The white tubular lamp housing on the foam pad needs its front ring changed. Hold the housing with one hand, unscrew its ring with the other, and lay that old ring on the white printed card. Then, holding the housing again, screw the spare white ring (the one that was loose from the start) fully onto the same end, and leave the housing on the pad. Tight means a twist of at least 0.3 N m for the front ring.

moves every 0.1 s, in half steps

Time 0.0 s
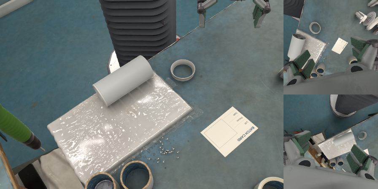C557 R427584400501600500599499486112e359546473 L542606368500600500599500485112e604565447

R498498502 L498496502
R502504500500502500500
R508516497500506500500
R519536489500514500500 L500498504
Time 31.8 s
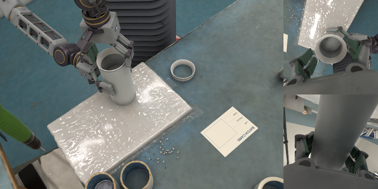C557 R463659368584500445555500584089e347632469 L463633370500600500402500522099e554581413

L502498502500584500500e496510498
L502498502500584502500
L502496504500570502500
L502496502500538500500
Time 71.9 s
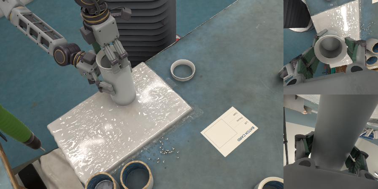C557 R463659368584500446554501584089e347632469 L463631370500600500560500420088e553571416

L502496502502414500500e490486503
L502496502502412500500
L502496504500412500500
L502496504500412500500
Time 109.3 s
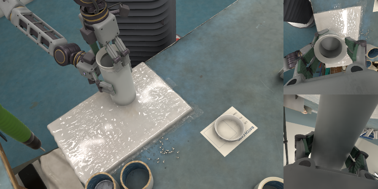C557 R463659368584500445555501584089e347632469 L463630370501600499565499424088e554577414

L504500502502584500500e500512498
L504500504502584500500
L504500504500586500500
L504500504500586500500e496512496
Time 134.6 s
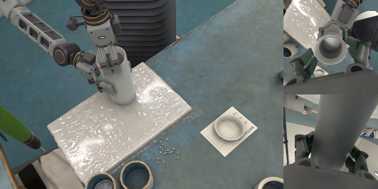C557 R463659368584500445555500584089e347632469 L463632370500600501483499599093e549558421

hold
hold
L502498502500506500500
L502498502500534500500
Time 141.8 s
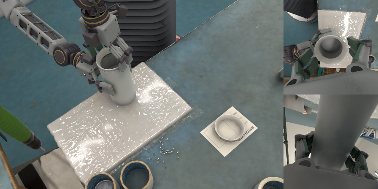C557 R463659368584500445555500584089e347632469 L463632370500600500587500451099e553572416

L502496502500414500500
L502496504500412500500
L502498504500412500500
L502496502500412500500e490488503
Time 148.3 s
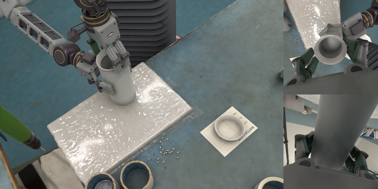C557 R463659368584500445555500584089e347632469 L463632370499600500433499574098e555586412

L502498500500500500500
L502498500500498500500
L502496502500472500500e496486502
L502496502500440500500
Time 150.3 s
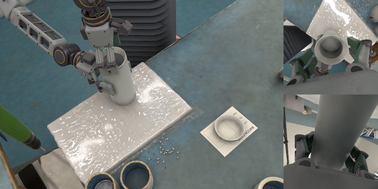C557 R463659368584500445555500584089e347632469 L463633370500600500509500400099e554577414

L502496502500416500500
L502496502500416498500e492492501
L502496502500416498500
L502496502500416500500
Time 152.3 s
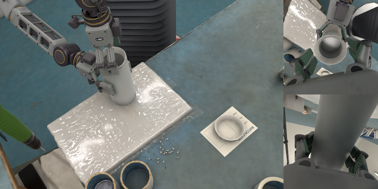C557 R463659368584500445555500584089e347632469 L463632370500600501492499600099e549558421

hold
L502498502500498500500
L502496502500500500481
L502496502
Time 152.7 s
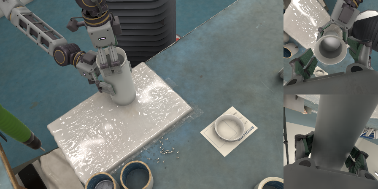C557 R463659368584500445555500584089e347632469 L463633370500600500483500599097e548557421

hold
hold
L502498502500508500500
L502498502500540500500e498512494
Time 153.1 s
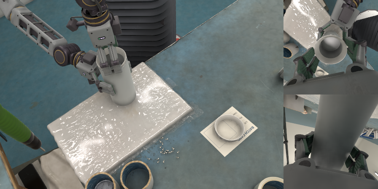C557 R463659368584500445555500584089e347632469 L463632370500600500485500599088e549557421

L502498502500572500500e505532484
L502500504502586500500e516564471
L502500502502588500500e518574469
L504500502502588502500
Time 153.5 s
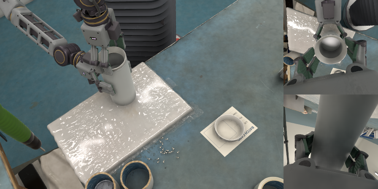C557 R463659368584500445555500584089e347632469 L463632370500600500533500595088e552566417

L502500502502588502500
L502500504500590500500
L502500504500590500500e495520492
L502500502500588500500
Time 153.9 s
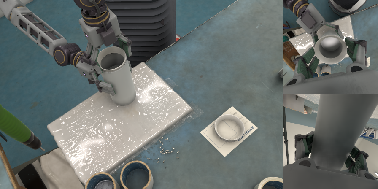C557 R463659368584500445555500584089e347632469 L463632370500600500587500549088e553572416

L502500502502586500500e494514496
L502500502500584500500
L502500504500584500500
L502500504500584500500e494514494
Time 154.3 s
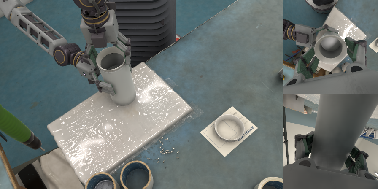C557 R463659368584500445555500584089e347633469 L463632370500600500600500490088e553574415

L502500502500586500500
L502500502500586500500
L502500504500584500500e496514496
L502500504500584500500
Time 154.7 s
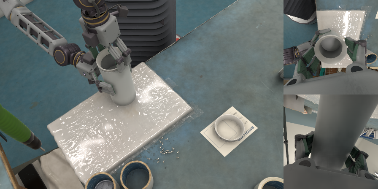C557 R463659368584500445555501584089e347632469 L463632370500600500576500435088e554577414

L502500504500584500500
L502500502500584500500e494512496
L502500502500586500500
L502500504500586500500
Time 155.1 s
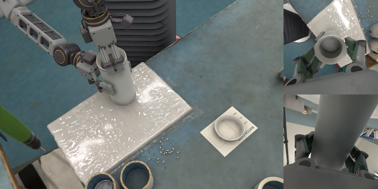C557 R463659368584500445555500584089e347632469 L463632370501600500524499403088e554579414

L502500504500584500500e498510498
L502500504500584500500
L502500504500586500500
L502500502502586500500e498512498
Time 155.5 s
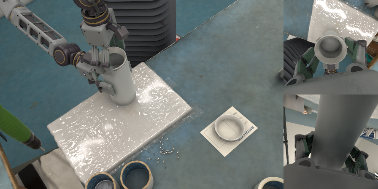C557 R463659368584500445555501584089e347632469 L463632370500600499464499407088e554581413

L502500502502584500500
L502500504500584500500
L502500504500584500500e496510498
L502500504500586500500
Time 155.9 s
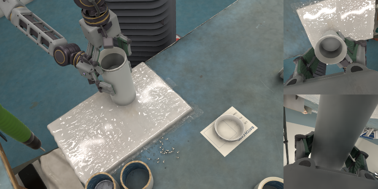C557 R463659368584500445555501584089e347632469 L463632370500600499417499444088e555582413

L502500502502586500500
L502500502502584500500e496510498
L502500502500584500500
L502500504500584500500
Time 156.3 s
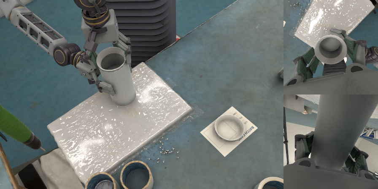C557 R463659368584500445555500584089e347632469 L463632370500600500400500494088e555584413

L502500504500584500500e496510498
L502500504500586500500
L502500504500586500500
L502500504502578500500e492508497
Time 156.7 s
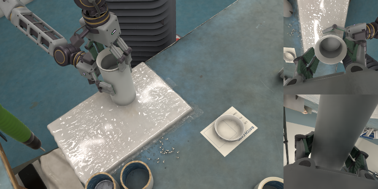C557 R463659368584500445555501584089e347632469 L463633370500600499419500559088e555586412

L500500502502548500500
hold
hold
L502500504500500502511
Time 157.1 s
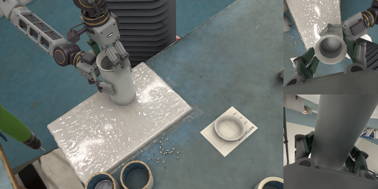C557 R463659368584500445555500584089e347632469 L463633370500600500434500575088e554586412

hold
hold
hold
hold
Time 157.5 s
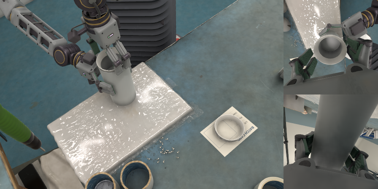C557 R463659368584500445555500584089e347632469 L463633370499600500434500575099e555586412

L502496502500478500500e496486502
L502496502500444500500
L502494502500422500500
L502496502500416500500e492492499
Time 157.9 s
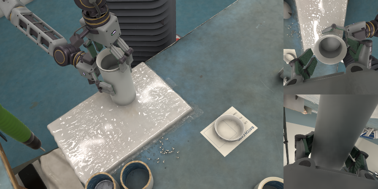C557 R463659368584500445555500584089e347632469 L463633370499600500413499549099e555584413

L502498502500416500500
L502496502500416500500
L502496502500416500500e492494499
L502496502500416500500
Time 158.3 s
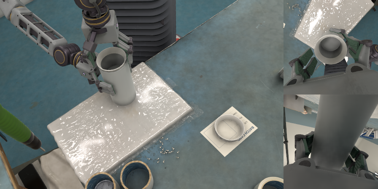C557 R463659368584500445555500584089e347632469 L463633370499600500400499491099e555582413

L502496502500416498500
L502498502500414498500e494492502
L502498502498414500500
L502496502498416500500
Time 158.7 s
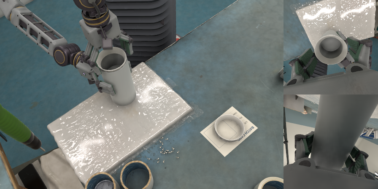C557 R463659368584500445555500584089e347632469 L463633370500600500420500441099e554580413

L502496502500416500500e494492502
L502496502500416500500
L502496502500416500500
L502496502500416500500e494490502
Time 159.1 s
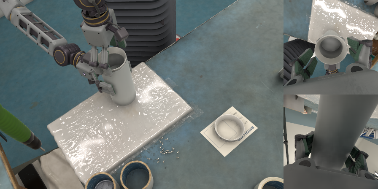C557 R463659368584500445555500584089e347632469 L463633370500600499475500403099e554578414

L502496502500416500500
L500496502500416500500
L502498502500416500500e494492502
L502498502500416500500
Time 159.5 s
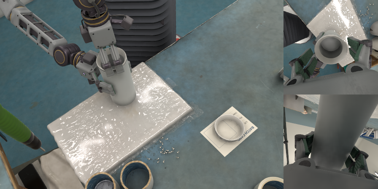C557 R463659368584500445555500584089e347632469 L463633370500600500535500406099e554575414

L502496502500414500500
L502496502500414500500e492492501
L502496502500416500500
L502496502500416500500
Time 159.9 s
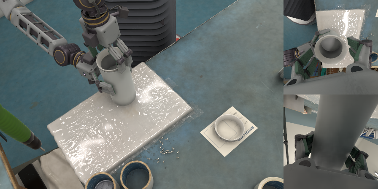C557 R463659368584500445555500584089e347632469 L463633370500600500583500444099e553573415

L502496502500416500500e492490501
L502498502500414500500
L502496504500412500500
L502496504500412500500e492488503
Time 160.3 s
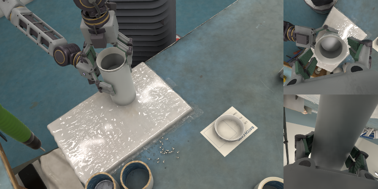C557 R463659368584500445555500584089e347632469 L463633370500600501600500503099e553571416

L502496502500412500500
L502496502500412500500
L502496502500410500500e490488503
L502496502500410500500
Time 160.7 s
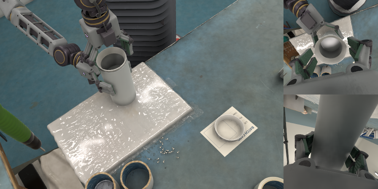C557 R463659368584500445555500584089e347632469 L463632370500600501578500562099e552567417

L502498502500412500500
L502496502500412500500e488486503
L502496502500412500500e485474509
L502496502500412500500e477456518
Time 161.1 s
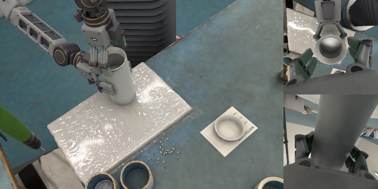C557 R463659368584500445555500584089e347632469 L463632370500600501525499597099e551563419

L502496502500414500500e475456520
L502494502500440500500
L502496500500474500500
hold
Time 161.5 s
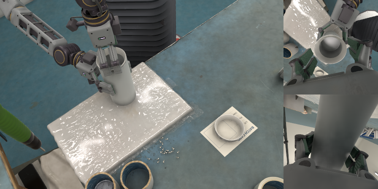C557 R463659368584500445555500584089e347632469 L463632370499600501483499598099e548556422

L504498502500500500480
hold
hold
hold
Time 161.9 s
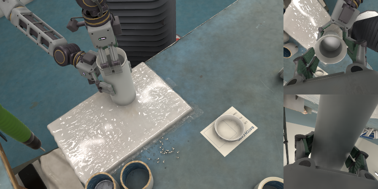C557 R463659368584500445555500584089e347632469 L463632370500600501482499598088e548556422

L502498502500504500500
L502498502500530500500
L502498502500564500500
L500498504500584500500e516550477
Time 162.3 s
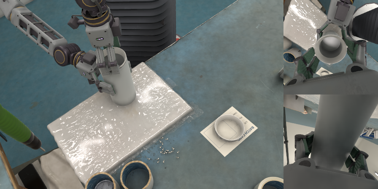C557 R463659368584500445555500584089e347633469 L463632370500600501504499600088e549558421

L500498504500588502500e520572467
L502500502500588502500
L504500502500588502500
L502498504500588500500
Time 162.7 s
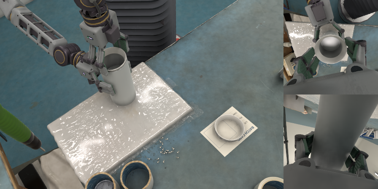C557 R463659368584500445555501584089e347632469 L463632370500600500563500578088e553569417

L500498504500590500500
L500498504500588500500e496518494
L502498502500586502500
L502498504500586502500
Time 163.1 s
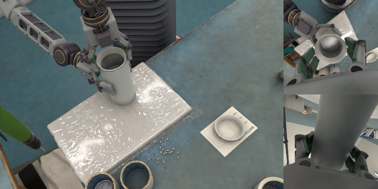C557 R463659368584500445555501584089e347632469 L463632370501600500594499533088e553572415

L502498504500586500500e496514496
L502498504502584500500
L502498504502584500500
L502498502500584502500e498512496
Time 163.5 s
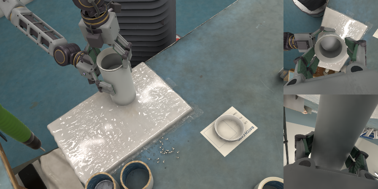C557 R463659368584500445555501584089e347633469 L463632370501600500594499465088e553575415

L502498502500586502500
L502498504500586500500
L502500504500584500500e498514496
L502500502502584500500
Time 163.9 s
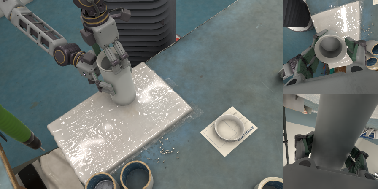C557 R463659368584500445555501584089e347632469 L463632370501600499557499418088e554577414

L502498502502584500500
L502500504502584500500e498510498
L504500504502584502500
L502500504502586500500
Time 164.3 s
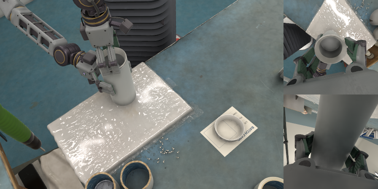C557 R463659368584500445555500584089e347632469 L463632370501600499507499400088e554579414

L502500502502586500500
L502500502502584500500e496510498
L502500502502584500500
L502500504500584500500
